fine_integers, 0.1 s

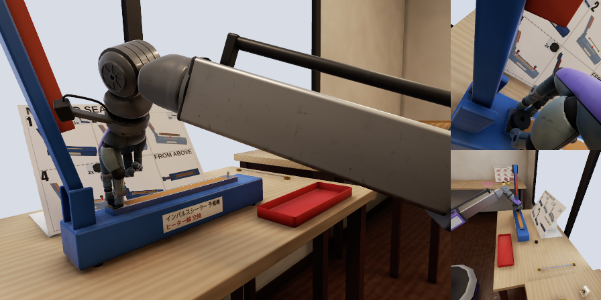R 771 354 96, -1 1 -100, 99 -17 -1, 25, tips 15 27 122, 24 66 123, 6 67 122, -9 29 73, -17 31 64. Base. Camera 275 528 236, 75 -65 -13, -66 -75 -4
77117,35436,9555,-23921,-20224,18,2467,1495,2693,12203,2385,6596,12328,575,6724,12230,-858,2935,7308,-1702,3098,6373,0,0,0

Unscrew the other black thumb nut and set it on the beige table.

77165,35544,9552,-26717,-16549,103,2101,1463,2797,12201,2400,6445,12325,674,6417,12329,-915,3118,7752,-1768,3271,7107,0,-2,2
